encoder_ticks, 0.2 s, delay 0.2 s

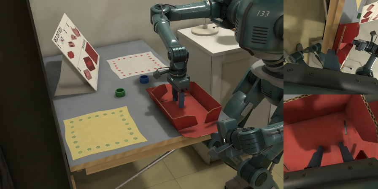R joints 91 21 -104 98 -91 76 -96, 431 -41 795, 0 0 -100, -12 -99 0, 46. L joints 51 57 -58 75 132 -80 -3, 469 246 818, -10 -86 -50, -6 -49 87, 0. Torso joints 300. Base. Camera 1049 950 1488, -36 -79 -49, -89 45 -7
3081,2283,863,3158,1011,2914,955,46,2623,2691,1388,2903,3546,1134,2015,0,300,0,0,2048

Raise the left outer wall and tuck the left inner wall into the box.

3071,2281,856,3153,1005,2905,953,46,2626,2688,1390,2968,3535,1176,2072,0,299,0,0,2048
